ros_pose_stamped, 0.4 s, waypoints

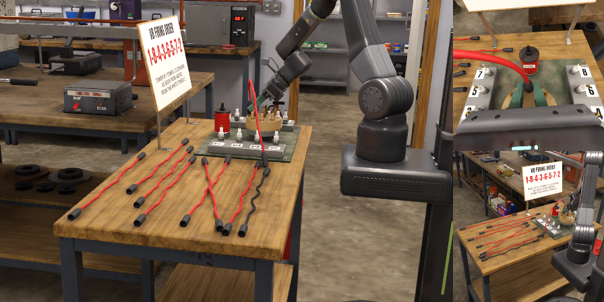R 494 -263 124, 70 5 -71, 7 -100 0, 20. Base. Camera 190 1677 576, 19 -93 -30, -98 -20 2
pose: {position: {x: 0.4935, y: -0.2628, z: 0.1239}, orientation: {x: -0.924, y: -0.032, z: -0.380, w: 0.015}}
gripper: {position: 0.0198}
base: {forward: 0.0000, left: 0.0000, turn_left: 0.000}

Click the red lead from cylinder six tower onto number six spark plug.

pose: {position: {x: 0.4887, y: -0.2623, z: 0.1304}, orientation: {x: -0.924, y: -0.032, z: -0.381, w: 0.017}}
gripper: {position: 0.0284}
base: {forward: -0.0002, left: 0.0001, turn_left: 0.000}
